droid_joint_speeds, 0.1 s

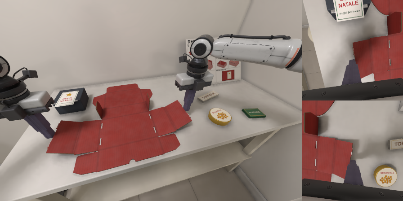R joints 112 52 -108 98 103 -88 45, 475 -285 60, 1 -1 -100, -2 -100 1, 0. L joints 111 48 -108 95 104 -87 44, 487 262 59, 0 1 -100, -2 -100 -1, 0. Torso joints 210. Base. Head -16 39. Camera 152 -24 410, 75 -22 -63, -28 -96 0

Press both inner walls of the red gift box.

[0.01, -0.03, 0.02, -0.01, 0.02, -0.02, 0.02, 1.00, 0.00, -0.03, 0.02, 0.00, 0.01, -0.01, 0.03, 1.00, -0.001, 0.000, 0.000, 0.00, 0.00, 0.00]
